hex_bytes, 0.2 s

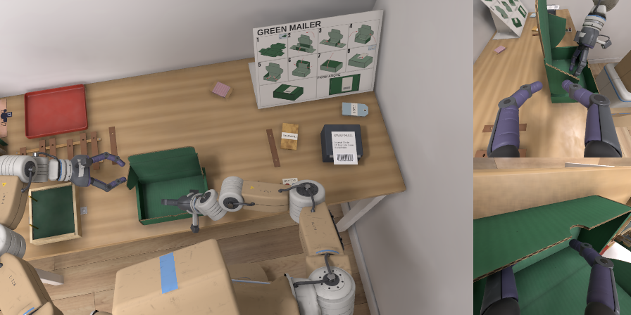R -190 1405 368, -54 80 25, -84 -53 -14, 51, tips 0 -31 145, 0 37 147. L -340 1262 421, 82 55 16, 17 3 -98, 32, tips 0 25 146, 0 -24 147. Base. Camera 1438, 0 94 35, 100 0 0

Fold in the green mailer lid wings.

8008048048008008008508007DB8058008008008447F88BF800800800BFA800800800800800800800800800
